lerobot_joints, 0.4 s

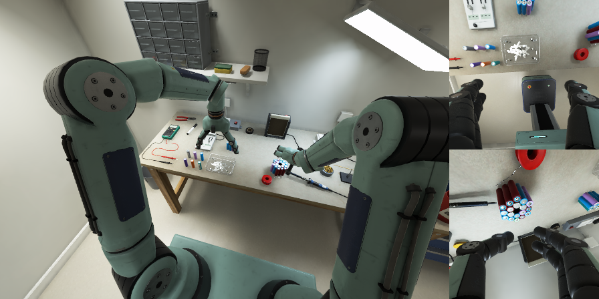R joints -40 37 -42 124 -18 -21 -36, 678 -155 149, 70 13 -70, 16 93 33, 36, tips 0 -31 177, 15 28 178, -15 27 178. L joints -20 22 -8 100 -40 75 90, 550 185 255, 0 0 -100, 0 -100 0, 152, tips 0 92 177, 15 -91 178, -15 -91 178. Torso joints 541. Camera 48 20 779, 68 17 -72, 25 -97 0
{"right_j1.pos": -40.3, "right_j2.pos": 37.0, "right_j3.pos": -42.0, "right_j4.pos": 123.6, "right_j5.pos": -18.1, "right_j6.pos": -20.8, "right_j7.pos": -36.4, "right_grip.pos": 24, "right_thumb_x.pos": 0.0, "right_thumb_y.pos": -31.3, "right_thumb_z.pos": 176.8, "right_index_x.pos": 15.2, "right_index_y.pos": 27.7, "right_index_z.pos": 178.2, "right_middle_x.pos": -15.2, "right_middle_y.pos": 26.6, "right_middle_z.pos": 177.7, "left_j1.pos": -20.1, "left_j2.pos": 21.6, "left_j3.pos": -8.4, "left_j4.pos": 100.3, "left_j5.pos": -39.5, "left_j6.pos": 75.4, "left_j7.pos": 89.9, "left_grip.pos": 100, "left_thumb_x.pos": 0.0, "left_thumb_y.pos": 92.1, "left_thumb_z.pos": 176.5, "left_index_x.pos": 15.2, "left_index_y.pos": -90.6, "left_index_z.pos": 178.0, "left_middle_x.pos": -15.2, "left_middle_y.pos": -90.6, "left_middle_z.pos": 178.0, "t1.pos": 541.5}

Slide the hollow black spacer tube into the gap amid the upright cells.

{"right_j1.pos": -47.6, "right_j2.pos": 29.1, "right_j3.pos": -47.2, "right_j4.pos": 128.2, "right_j5.pos": -18.9, "right_j6.pos": -15.5, "right_j7.pos": -39.9, "right_grip.pos": 26, "right_thumb_x.pos": 0.0, "right_thumb_y.pos": -32.7, "right_thumb_z.pos": 176.6, "right_index_x.pos": 15.2, "right_index_y.pos": 30.4, "right_index_z.pos": 178.3, "right_middle_x.pos": -15.2, "right_middle_y.pos": 29.9, "right_middle_z.pos": 178.2, "left_j1.pos": -20.1, "left_j2.pos": 21.6, "left_j3.pos": -8.5, "left_j4.pos": 100.2, "left_j5.pos": -39.5, "left_j6.pos": 75.4, "left_j7.pos": 89.9, "left_grip.pos": 100, "left_thumb_x.pos": 0.0, "left_thumb_y.pos": 92.1, "left_thumb_z.pos": 176.5, "left_index_x.pos": 15.2, "left_index_y.pos": -90.6, "left_index_z.pos": 178.0, "left_middle_x.pos": -15.2, "left_middle_y.pos": -90.6, "left_middle_z.pos": 178.0, "t1.pos": 541.3}
